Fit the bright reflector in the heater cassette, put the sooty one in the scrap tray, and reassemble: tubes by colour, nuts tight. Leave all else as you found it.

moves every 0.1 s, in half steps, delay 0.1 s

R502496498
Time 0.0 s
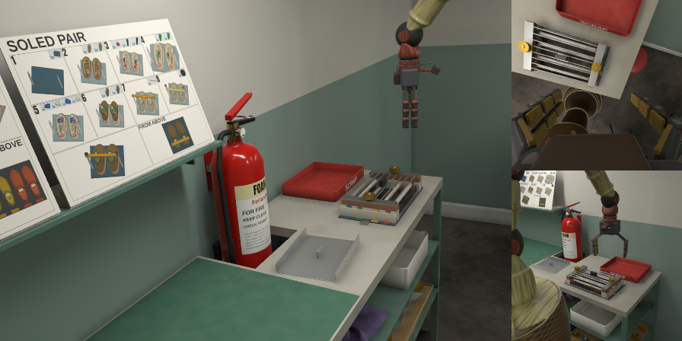C519 R615605643500600499523500597132e671459598

B502504500
B509513500
B517525500
B525537500
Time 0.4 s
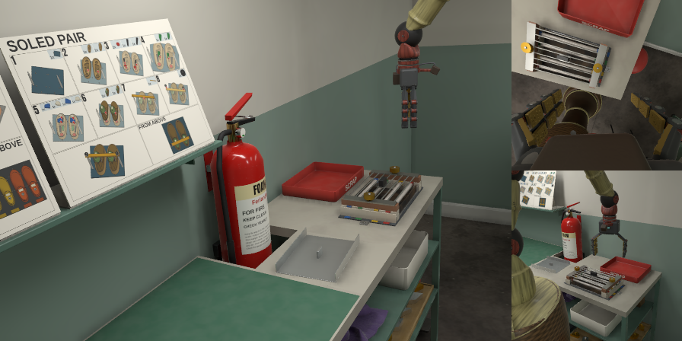C519 R614605641500600499523501597132e669459596

B531545500
B535550500
B535551500
B532549500
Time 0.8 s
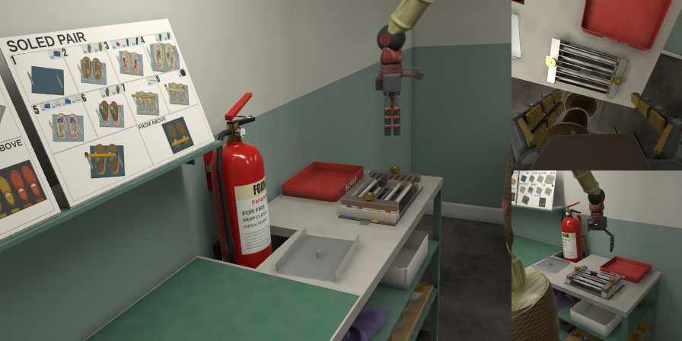C519 R593605622501600499523500597132e649459577

R508496503 B528542500
B521531500
B513519500
hold
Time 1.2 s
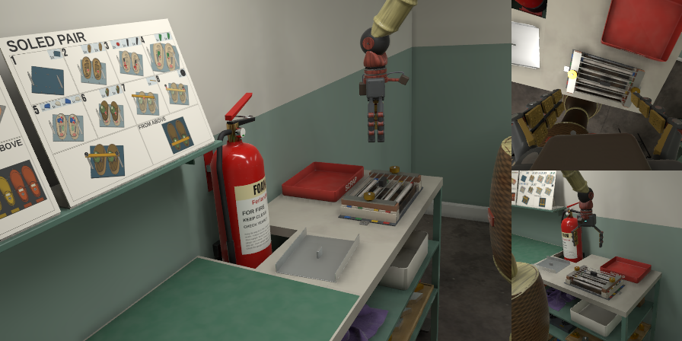C519 R581605611501600500523500597132e639459567

hold
hold
hold
hold
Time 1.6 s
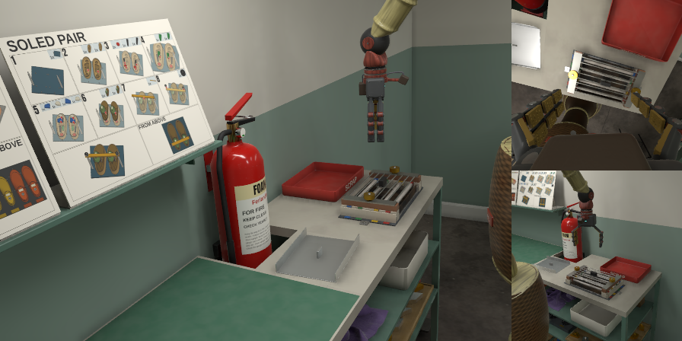C519 R582605612500600499523501597132e637459566

hold
hold
hold
hold
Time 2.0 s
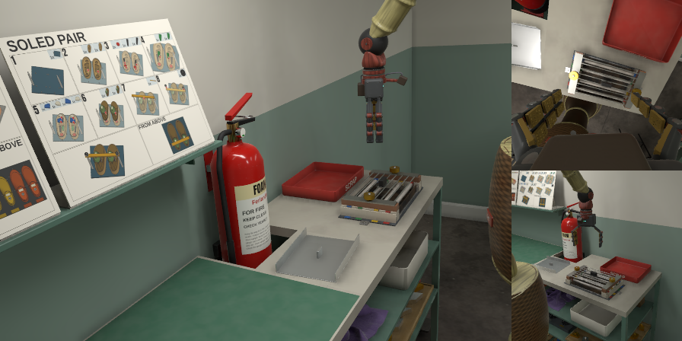C519 R581605611501600499523500597132e637459566

hold
hold
R500496498e500510498
Re505516493
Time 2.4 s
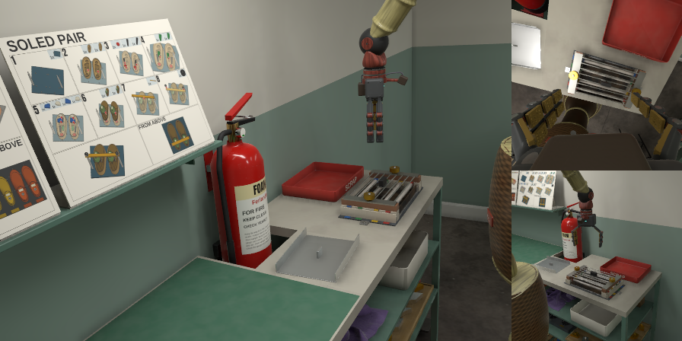C519 R581605611501600499523501597132e637459566

Re509520491
R502492498e511520490
Re511524490
R502496498e510528488
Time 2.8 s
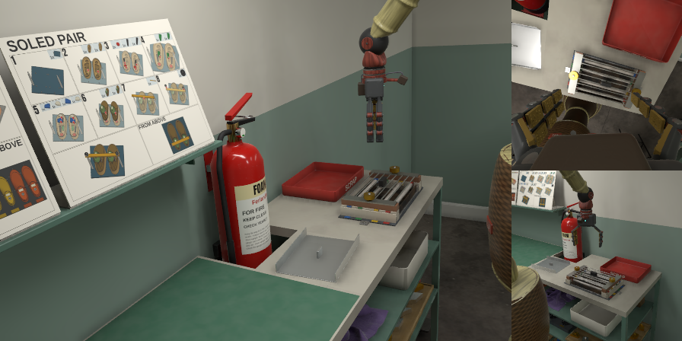C519 R581605611500600499523501597132e640462564

Re510528488
Re511528490
Re511528490
Re511528490
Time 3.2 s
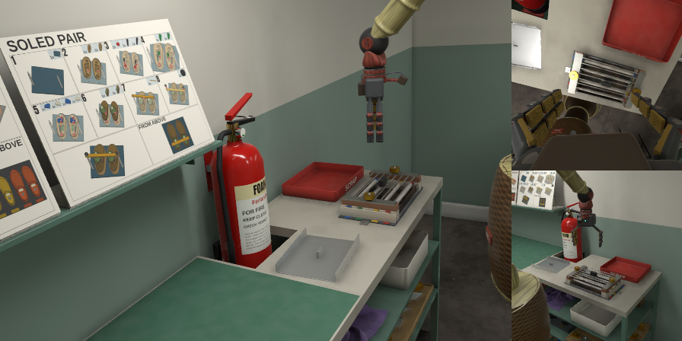C519 R581605611500600499523501597132e643467561

Re509528491
R502498498e507528493
Re507528493
Re507528493
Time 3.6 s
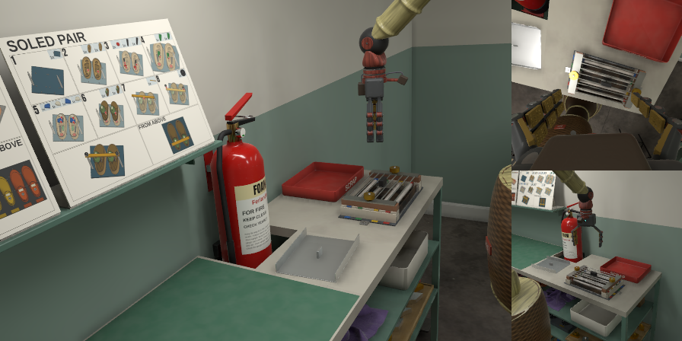C519 R581605611500600499523500597132e646472558

Re505524495
R504498499
R502498500
hold
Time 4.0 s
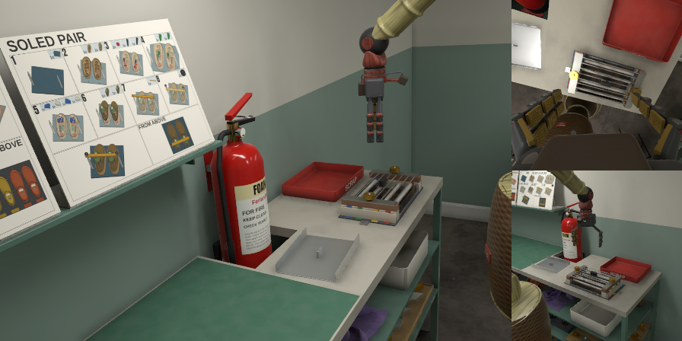C519 R581605611500600499523500597132e649476557

hold
hold
hold
R498512484500532500460
R490528471500568500460
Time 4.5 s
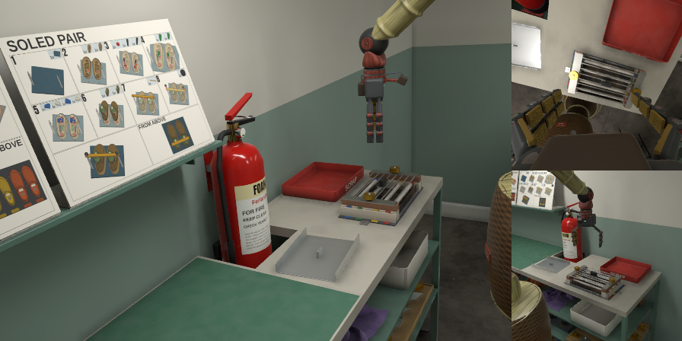C519 R581605611501600499523501597132e648476557

R487540464500592500460
R487540464500602502500
R487538466500608502460
R489536467500610502460
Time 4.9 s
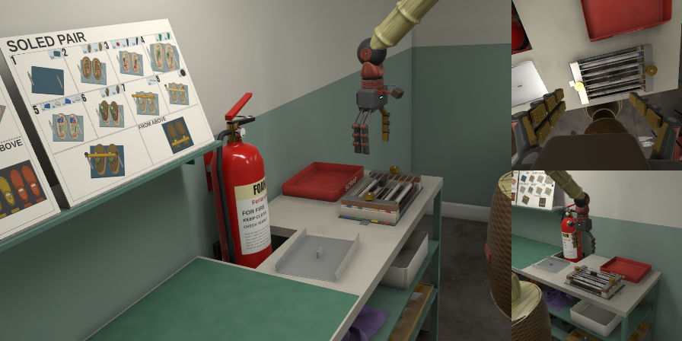C519 R579613605501600500573500568123e645478557

R489536467500610502460
R487536468500608502460
R487536466498608502460
R487540464498606502460
